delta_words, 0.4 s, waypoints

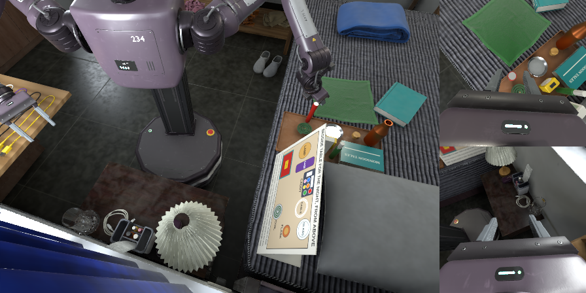R -601 618 437, 56 71 -43, -60 0 -80, 70. L 412 743 683, 51 82 26, 46 0 -89, 46. Base. Camera 973, -1 86 51, 100 1 0

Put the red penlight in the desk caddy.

R right 0 tipaway 0 L right 4 down 42 away 2 tipaway 0 B500500500
